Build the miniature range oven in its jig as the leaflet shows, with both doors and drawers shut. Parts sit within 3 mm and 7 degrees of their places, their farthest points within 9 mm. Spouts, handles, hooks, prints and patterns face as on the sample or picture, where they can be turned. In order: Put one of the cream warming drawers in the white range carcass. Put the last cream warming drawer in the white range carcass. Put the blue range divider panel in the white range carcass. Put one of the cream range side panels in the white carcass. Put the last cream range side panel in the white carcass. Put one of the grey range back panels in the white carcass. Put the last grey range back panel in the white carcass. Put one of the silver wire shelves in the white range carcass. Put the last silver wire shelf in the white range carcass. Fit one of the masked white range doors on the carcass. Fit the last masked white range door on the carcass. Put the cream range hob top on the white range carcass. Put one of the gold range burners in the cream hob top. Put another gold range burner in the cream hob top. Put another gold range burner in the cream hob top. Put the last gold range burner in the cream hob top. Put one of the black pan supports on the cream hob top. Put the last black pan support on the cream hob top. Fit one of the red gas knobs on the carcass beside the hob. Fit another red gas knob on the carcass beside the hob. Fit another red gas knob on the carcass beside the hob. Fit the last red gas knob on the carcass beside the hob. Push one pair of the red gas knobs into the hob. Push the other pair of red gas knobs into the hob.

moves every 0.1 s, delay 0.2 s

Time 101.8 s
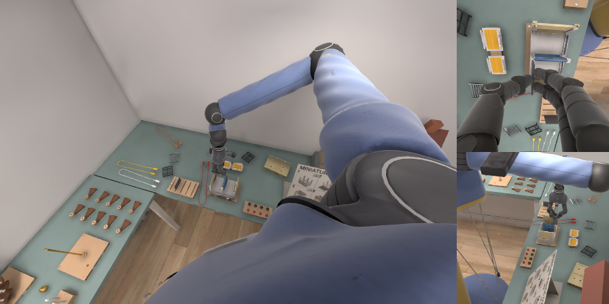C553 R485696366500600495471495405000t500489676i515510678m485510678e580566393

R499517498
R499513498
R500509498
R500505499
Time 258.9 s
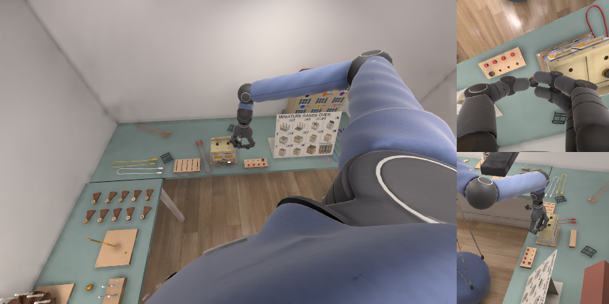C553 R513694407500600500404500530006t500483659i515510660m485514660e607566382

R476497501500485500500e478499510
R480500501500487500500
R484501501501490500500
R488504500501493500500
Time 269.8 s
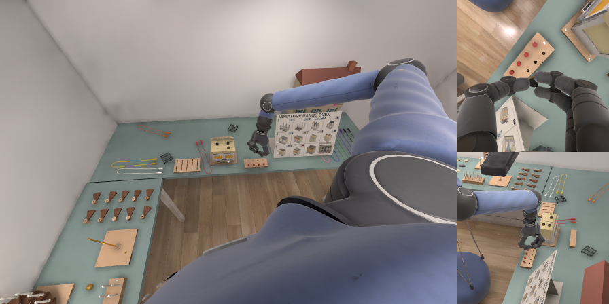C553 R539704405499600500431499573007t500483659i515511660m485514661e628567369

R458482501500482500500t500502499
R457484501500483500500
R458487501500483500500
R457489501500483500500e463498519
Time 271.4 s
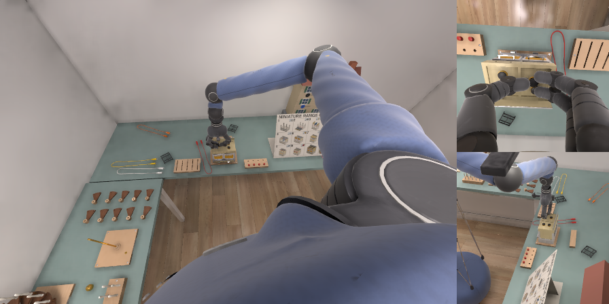C553 R480695408500600500400500495007t500483659i515511660m485514661e579567393

R499500499
hold
hold
hold
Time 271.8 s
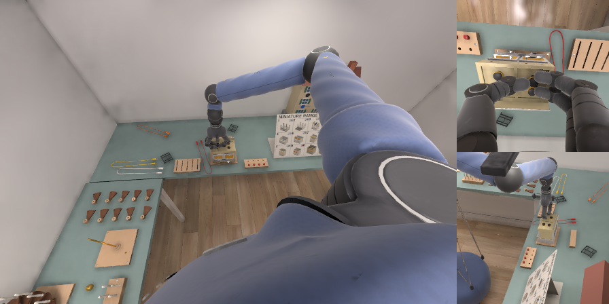C553 R480697408499600500400499494007t500483659i515511660m485514661e578568393

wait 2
R500500497
R501502496
R501503497
R500503498
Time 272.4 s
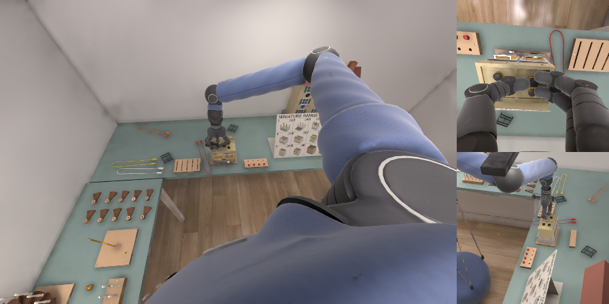C553 R480697408499600500400499494007t500483659i515511660m485514661e579568393

R499502498
R499501498
hold
hold
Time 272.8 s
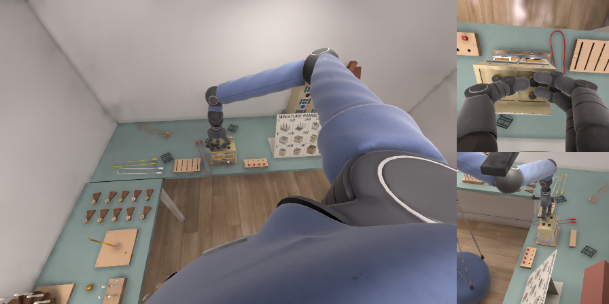C553 R480699408499600500400499494007t500483659i515511660m485514661e578569393

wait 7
R500499498
hold
hold
hold
R500500498
R500501498i500500501m500497498
Rt500501500i500500501m500499500
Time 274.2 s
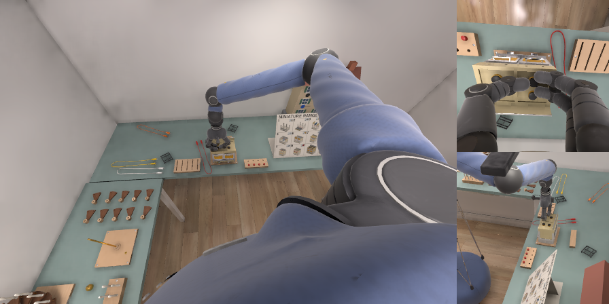C553 R480699407499600500400499494007t500483659i515511660m485514661e579570393

Rt500499500i500501500m500501500
R499499499t500497500i500502499m500503500
Rt500496500i500504499m500504500
Rt500496500i500507500m500505500
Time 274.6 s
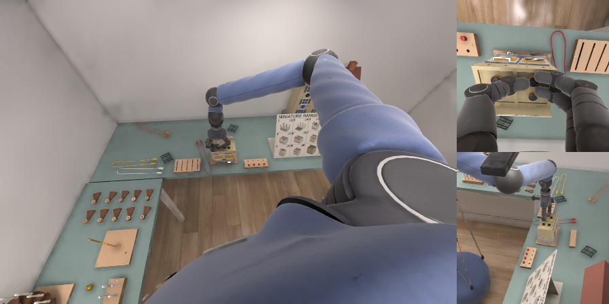C553 R480700407499600500400499494007t500483659i515512661m485514661e578570393

Rt500499500m500503500
hold
hold
hold
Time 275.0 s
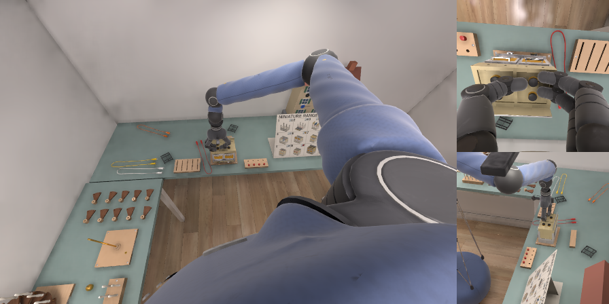C553 R480700407499600500400499494016t500480659i515518660m485519661e578570393

R500493498
R500488498
R499482499
R499479499
R499479498e501489501
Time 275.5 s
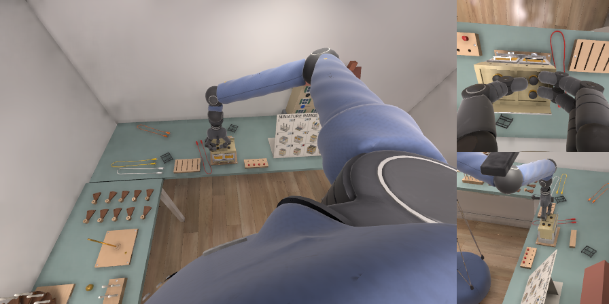C553 R480697407499600500400499494017t500480659i515519660m485519661e579568393

R499483499
R499490499
hold
hold
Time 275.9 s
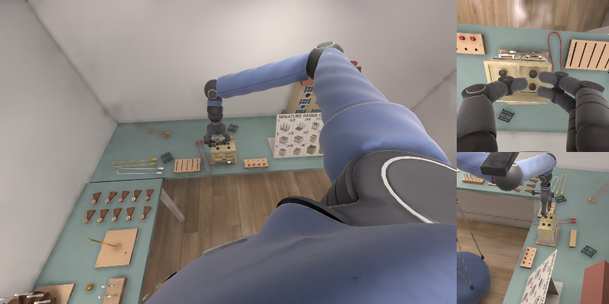C553 R480689408499600501400499494017t500480659i515519660m485519661e580564393

hold
R500498498t500492508i500508507m500508507
Rt500471518i500530518m500530518
Rt500448519i500549519m500549519
Rt500442510i500555510m500555510
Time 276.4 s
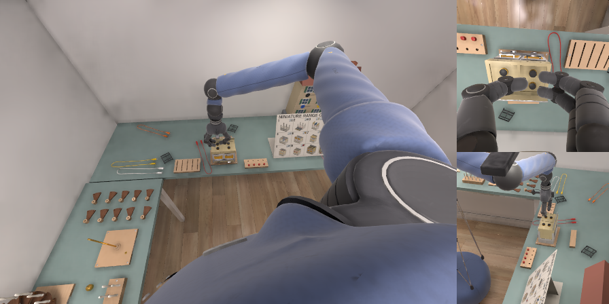C553 R480689407499600500400499494026t500475664i515524665m485523665e580564393

Rt500460501i500538501m500538501
Rt500478496i500521497m500521497
Rt500492497i500511497m500511497
hold
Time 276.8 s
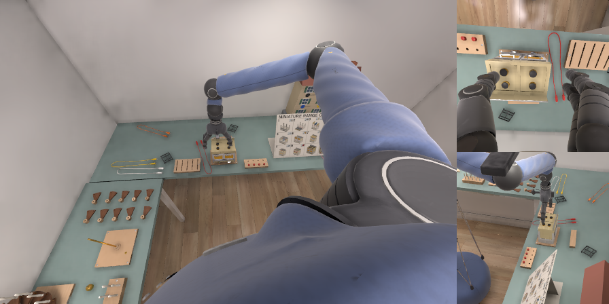C553 R480689407499600500400499494146t500413679i515582680m485582680e580564393

R500498499t500503499i500497499m500498499
R500494501500498500500t500511500i500488500m500488500
R501489504500497500500t500511500i500488500
R502486508500496499500t500510500i500489500m500489500
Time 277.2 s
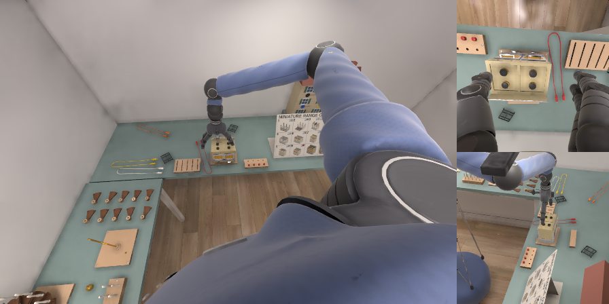C553 R480689408499600500400499494152t500411677i515586678m485586678e580564393

R503486512500495499500t500508499i500489499m500489499
R504488514500493500500t500506500i500489500m500489500
R505491516500492500500t500506500i500488500m500489500
R505494517500492500500t500507500i500488500m500488500
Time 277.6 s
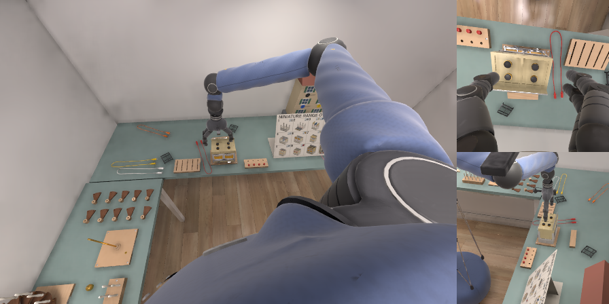C553 R481684412499600500401499486122t500425677i515570678m485570678e581561393

R505496517500492500500t500508500i500488500m500488500
R505497517500492500500t500509500i500488500m500488500
R504498517501492500500t500509500i500488500m500488500
R504499517501491499500t500509500i500488500m500488500
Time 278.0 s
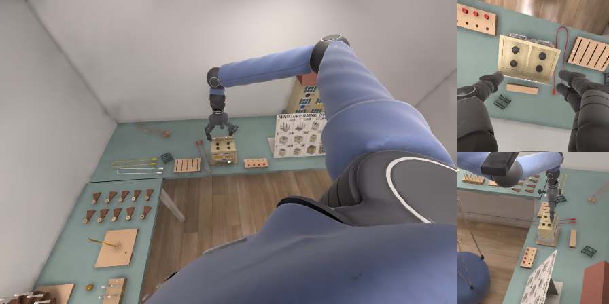C553 R484682420499600499403499474100t500433677i515555678m485556678e582559393

R505499517500491499500t500509500i500488500m500488500e496496501
R505500517500492500500t500510500i500488500m500488500e497497501
R505501518501492500500t500510500i500488500m500488500e496498501
R505501518501492500500t500511500i500488500m500488500e496501501
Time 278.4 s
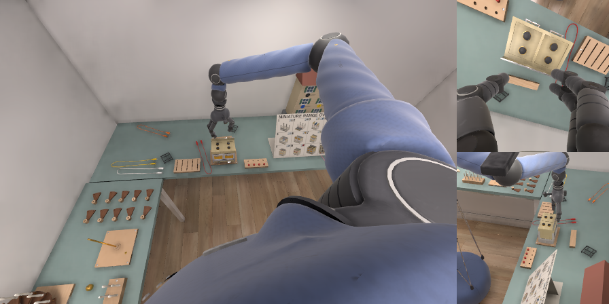C553 R486682428500600499408499462074t500445677i515541678m485542678e581557393

R505501517500492500500t500512500i500488500m500488500e495501501
R505503516500492500500t500512500i500495500m500495500
R504502517501492500500t500513500i500495500m500495500
R505505516501492500500t500513500
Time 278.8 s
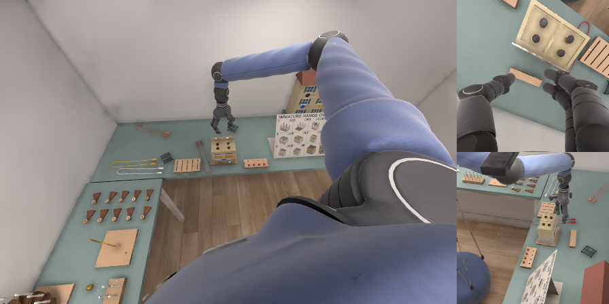C553 R488684437499600499413499450046t500458677i515527678m485527678e579558394

R505504516501492500500t500502499
R505504516501492500500t500503498i500496499m500495499
R504504516500492500500t500502500i500499500m500499500
R504505516500492499500t500507499i500498499m500498499
